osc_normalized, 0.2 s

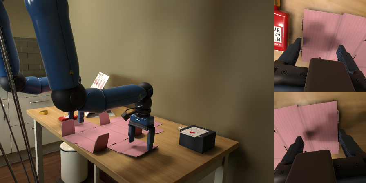R 460 -237 35, 0 4 -100, 1 -100 -4, 90. L 457 242 35, 0 -4 -100, 0 -100 4, 90. Base. Camera -183 -763 390, 75 64 -16, 66 -75 3

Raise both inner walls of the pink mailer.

[-0.004, -0.020, -0.092, 0.000, 0.000, 0.000, -0.91, -0.005, 0.021, -0.090, 0.000, 0.000, 0.000, -0.91, 0.000, 0.000, 0.000]
